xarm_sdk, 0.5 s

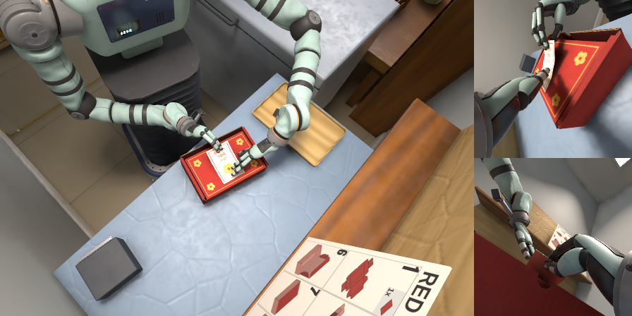R 439 47 96, 91 29 -30, 32 -2 95, 0, tips 14 38 103, 18 45 105, 6 44 104. L 535 137 70, 26 -3 -96, 11 99 0, 25, tips 46 -87 63, 23 -120 82, 3 -129 86. Base. Camera 722 -144 903, -26 26 -93, 52 85 9
right.set_servo_cartesian([438.7, 47.3, 96.2, 107.6, -6.4, 105.8])
right.set_gripper_position(0)
right.move_thumb(14.0, 37.6, 103.0)
right.move_index(17.7, 44.5, 104.5)
right.move_middle(5.6, 44.2, 104.2)
left.set_servo_cartesian([535.1, 136.6, 70.2, 179.8, 15.4, 173.8])
left.set_gripper_position(261)
left.move_thumb(46.2, -87.4, 62.8)
left.move_index(22.5, -120.3, 81.7)
left.move_middle(3.1, -129.1, 85.7)
base.move(0.0, 0.0, 0.0)

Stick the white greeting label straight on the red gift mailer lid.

right.set_servo_cartesian([438.5, 47.6, 96.2, 107.6, -6.4, 105.8])
right.set_gripper_position(2)
right.move_thumb(16.1, 61.8, 89.8)
right.move_index(16.4, 25.1, 93.5)
right.move_middle(4.4, 35.1, 99.0)
left.set_servo_cartesian([534.0, 133.5, 54.2, 180.4, 15.4, 173.9])
left.move_thumb(46.3, -87.4, 62.3)
left.move_index(22.6, -120.4, 81.5)
left.move_middle(3.2, -129.1, 85.8)
base.move(0.1, 0.0, 0.0)
